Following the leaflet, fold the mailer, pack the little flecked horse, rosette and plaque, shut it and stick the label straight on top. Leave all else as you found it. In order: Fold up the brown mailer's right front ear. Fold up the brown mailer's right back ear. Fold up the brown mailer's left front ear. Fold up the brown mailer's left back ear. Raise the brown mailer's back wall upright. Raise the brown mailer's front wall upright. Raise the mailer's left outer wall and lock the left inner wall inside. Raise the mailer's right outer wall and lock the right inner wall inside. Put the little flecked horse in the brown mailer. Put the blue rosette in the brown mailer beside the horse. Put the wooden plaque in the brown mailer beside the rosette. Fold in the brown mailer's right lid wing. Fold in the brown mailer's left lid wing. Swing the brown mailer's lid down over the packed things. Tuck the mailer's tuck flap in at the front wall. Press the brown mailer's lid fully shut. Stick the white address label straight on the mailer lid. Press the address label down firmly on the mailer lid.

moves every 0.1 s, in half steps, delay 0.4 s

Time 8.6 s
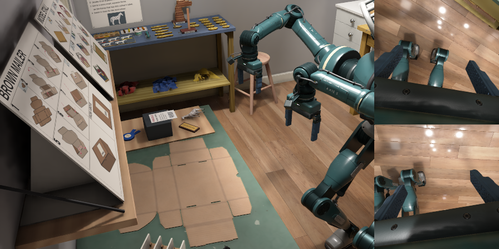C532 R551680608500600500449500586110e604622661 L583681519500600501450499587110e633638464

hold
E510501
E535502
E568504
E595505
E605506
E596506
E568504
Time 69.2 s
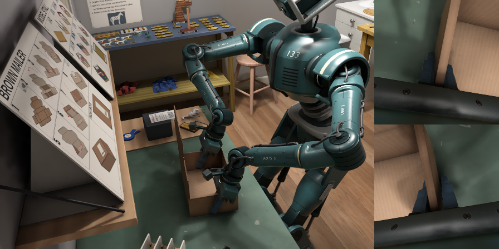C532 R491718529454588494485499599018e493635594 L501719471456590494487500599009e586644438

R496538511
R496538511
hold
hold
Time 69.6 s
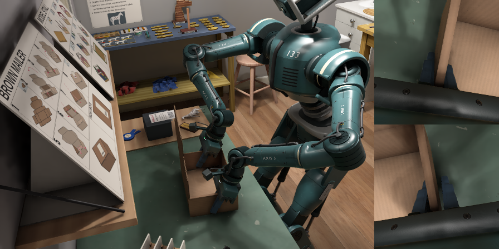C532 R491718530453588499484493598018e493634592 L501719471456590494487500599009e586644438

hold
R495520505493500503490 L499516496
R496510499486500502500 L499512496
R496508501489500502500
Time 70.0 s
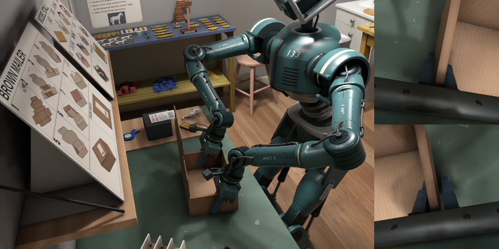C532 R491719529454589498484493598018e493636593 L501719471456590494487500599009e586644438

R494508509 L498512498
R494508525e495492515 L496512513
R492508545499500504497 L494512534
R491508553 L495512542
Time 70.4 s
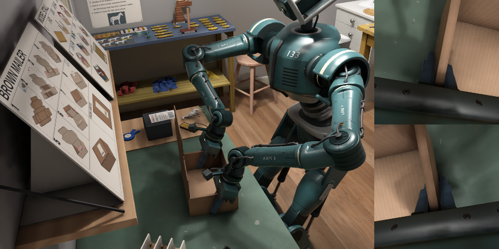C532 R492719529456589493484499599010e493636595 L501719471456590494487500599009e586644438

R491510553 L495512542
R491510553 L495512542
R493510552 L493512539
R494510534 L494512523
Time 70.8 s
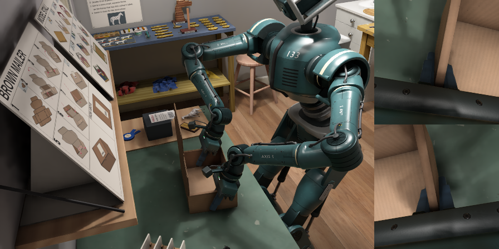C532 R491719534455589493485500599009e491634601 L501719477456589495487499599009e583645440

L497512504
hold
hold
R498502500500500500500 L498502500500500500500
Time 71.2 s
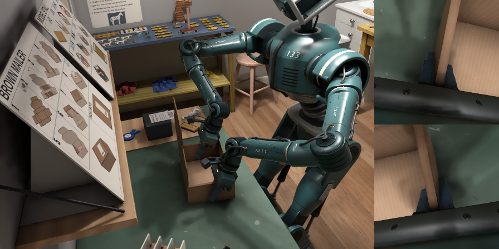C532 R490719543455589493484500599009e490633608 L500719486456589494486500599009e579647442

hold
hold
hold
hold
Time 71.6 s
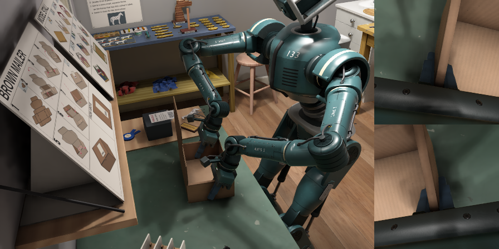C532 R490719545455589493485500599009e490633609 L500719487456590495487499599009e578647442

R500500500500500500513 L500500500500500500513
hold
R500502500
hold
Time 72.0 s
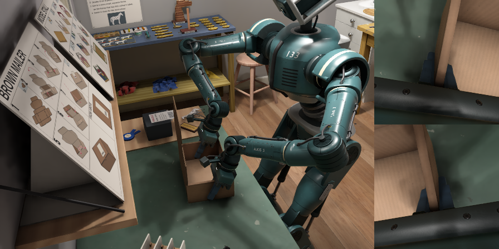C532 R490719545455589493485500599009e490633609 L500719487456590495486499599009e578647442

R502498500500500502500 L500498498497500504500
R512472502499498504500 L509476497497498508500
R522446504 L518450499
R526430502500500502500e502458502 L522430500
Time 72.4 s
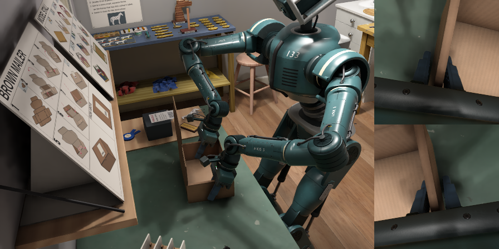C532 R490719545455589493485500599022e490633609 L500719487456590495486499599022e578647442

R526428500e502452502 L520428503
R529426499e504456501 L519428505
R525436510500498498500e503460517 L520432501500506498504
R505468552505486493500e503472563 L517454493499524496500
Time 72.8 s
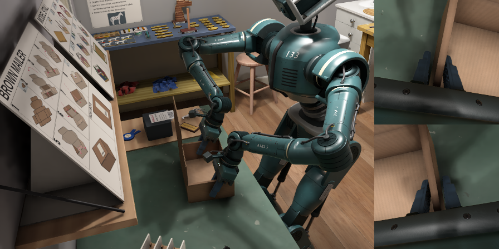C532 R493710545454588492484500599022e490627610 L503711487453588493486500599022e582644440

R489500589510474488500e505486614 L513478484497542495500
R484514605511468484500e516496635 L512490480495548493500
R485514609511468484528e531496639 L514490478495550493500
R486514607511468486500 L514490478495550493500
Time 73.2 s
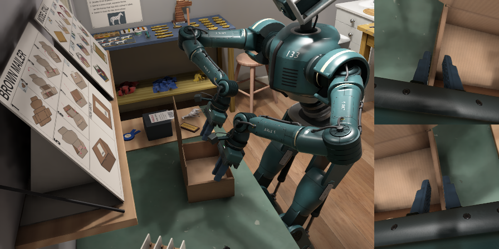C532 R499696547455589491481500598022e491619617 L507696487454589495490500600026e587637437

R486514605511468486500 L514490478495550493500
R486514605511468484500e566532623 L512488478495552493500
R486514605513468484500e572536612 L514488478495552493500
R484514607513468486500e579540597 L514490478495550493500
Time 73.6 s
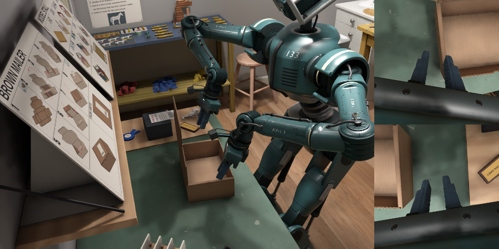C532 R495698568466594490461496592025e494618640 L510693483458590507522503597026e594634435

R484514607513466486500e578534578 L514490478493550493500
R484514609513466486500e574526563 L514490478493552493500
R484512609511468486500 L514488478495552493500
R484514607513468484500 L514490478495550493500
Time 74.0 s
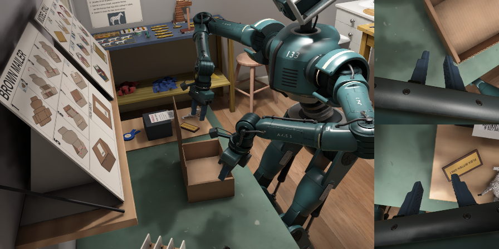C532 R493701591480598491439495579050e509624668 L513690478467593519558504581026e598632434

R488512595513470486500 L514490478495550493500
R493506556507482493500 L514490478495552493500
R497502518502494498500 L513490482495546495500
L508494489496526497500
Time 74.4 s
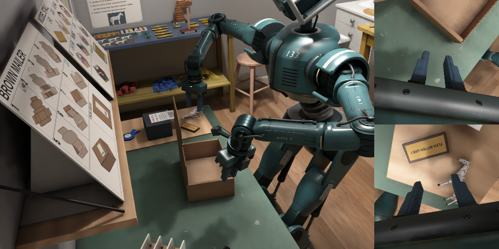C532 R489703615493600495421498562050e526630683 L516688473481595525585503553026e598631434

hold
hold
hold
hold
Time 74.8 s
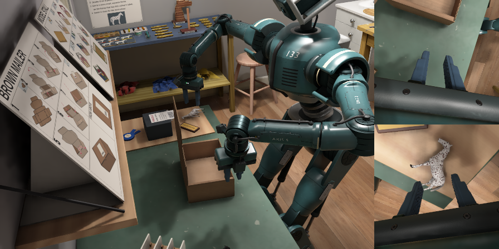C532 R487705628500600499413501550050e532632686 L519685469495596526598501518026e595631435

hold
R500498502
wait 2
R500504500
R500520498500502500500
